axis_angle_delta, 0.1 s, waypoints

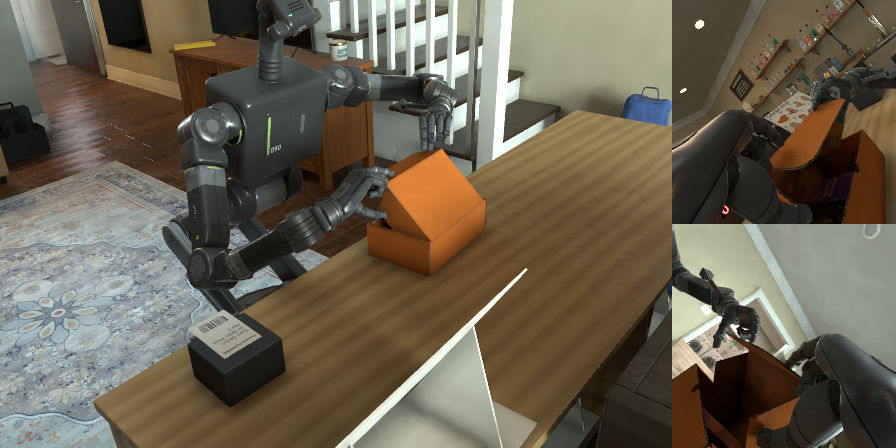R 520 -83 151, 31 85 -43, -18 50 85, 48, tips 15 4 124, 15 92 125, 6 44 75, -9 40 66, -21 39 59. L 478 123 169, 37 -60 -71, -31 64 -70, 48, tips 15 -4 125, 15 -90 125, 6 -43 75, -10 -40 66, -22 -39 60. Base. Camera 1283 -982 728, -63 61 -48, 72 69 -6

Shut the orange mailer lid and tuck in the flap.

right position: 0.0 0.0 0.0; rotation: 0.06 0.94 0.35 0.3; gripper: 4.7; thumb: 0.0 0.0 0.0; index: 0.0 -0.2 0.0; middle: 0.0 0.0 0.1; ring: 0.0 0.0 0.0; little: 0.1 0.0 -0.1
left position: -0.1 -0.1 1.4; rotation: 0.34 0.81 0.48 18.2; gripper: 4.7; thumb: 0.0 0.0 0.0; index: 0.0 0.0 0.0; middle: 0.0 0.0 -0.1; ring: 0.0 0.0 -0.1; little: 0.0 -0.1 -0.1
base: 0.0 0.0 0.0
